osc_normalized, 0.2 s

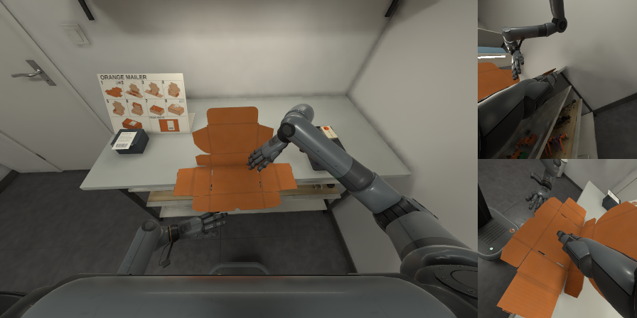R 505 -146 923, -1 -32 -95, 2 95 -32, 28, tips 58 103 74, 33 143 96, 6 153 102, -22 144 97. L 306 120 721, 21 -54 -81, -30 76 -58, 28, tips 57 -103 74, 33 -143 96, 6 -153 101, -22 -144 97. Base. Head 0 52. Camera 125 0 1443, 62 0 -79, 0 -100 0

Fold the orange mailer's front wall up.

[0.000, 0.000, 0.000, 0.000, 0.000, 0.000, 0.42, 0.000, 0.000, 0.000, 0.000, 0.000, 0.000, 0.000, 0.000, 0.000, 0.000, 0.000, 0.000, -0.005, 0.005, 0.001, 0.000, 0.000, 0.000, 0.41, 0.000, 0.000, 0.000, 0.000, 0.000, 0.000, 0.000, 0.000, 0.000, 0.000, 0.000, 0.000, 0.000, 0.000, 0.000, 0.000, 0.000]
